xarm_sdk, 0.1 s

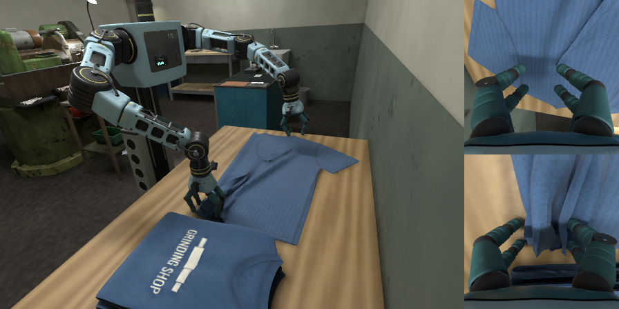R 474 -338 16, 0 0 -100, 100 7 0, 63, tips 18 -37 131, 19 42 130, -19 48 129, -19 -37 131. L 635 144 110, 20 1 -98, -98 -6 -20, 42, tips 19 29 131, 19 -29 131, -19 -29 131, -19 29 131. Base. Camera 858 -833 536, -43 77 -47, 89 46 -6
right.set_servo_cartesian([474.2, -338.0, 15.9, 179.8, -0.1, 93.9])
right.set_gripper_position(479)
right.move_thumb(18.4, -36.8, 131.4)
right.move_index(18.6, 42.3, 130.5)
right.move_middle(-18.6, 47.7, 129.0)
right.move_ring(-18.6, -36.5, 130.8)
left.set_servo_cartesian([634.6, 144.3, 110.0, -168.6, -0.2, -86.4])
left.set_gripper_position(321)
left.move_thumb(18.7, 29.1, 130.8)
left.move_index(18.6, -29.3, 131.0)
left.move_middle(-18.6, -29.1, 131.3)
left.move_ring(-18.6, 29.1, 131.0)
base.move(0.0, 0.0, 0.0)

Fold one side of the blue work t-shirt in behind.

right.set_servo_cartesian([473.8, -337.9, 16.0, 179.9, -0.1, 93.9])
right.set_gripper_position(418)
right.move_thumb(18.4, -37.0, 131.4)
right.move_index(18.6, 34.4, 131.4)
right.move_middle(-18.6, 43.0, 130.5)
right.move_ring(-18.6, -36.5, 130.6)
left.set_servo_cartesian([634.6, 144.4, 110.0, -168.6, -0.2, -86.4])
left.set_gripper_position(319)
left.move_thumb(18.7, 28.9, 130.8)
left.move_index(18.6, -29.6, 130.8)
left.move_middle(-18.6, -29.6, 131.1)
left.move_ring(-18.6, 30.0, 131.2)
